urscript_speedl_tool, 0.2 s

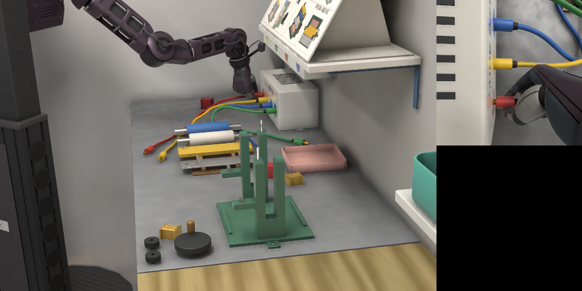R 96 572 2072, 48 66 57, -29 74 -61, 1, tips 6 32 102, 12 54 106, 5 38 53, -8 36 47, -18 35 43. Base. Camera 1447, -2 34 94, 100 5 0

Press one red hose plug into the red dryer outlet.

speedl(in_tool([0.021, -0.021, 0.011, -0.14, 0.13, 0.29]), a=5)
rq_move(255)
set_thumb([0.000, 0.011, -0.012])
set_index([0.005, -0.012, -0.015])
set_middle([0.000, 0.000, 0.000])
set_ring([0.000, 0.000, 0.000])
set_little([0.000, 0.000, 0.000])
set_base([0.000, 0.000, 0.00])
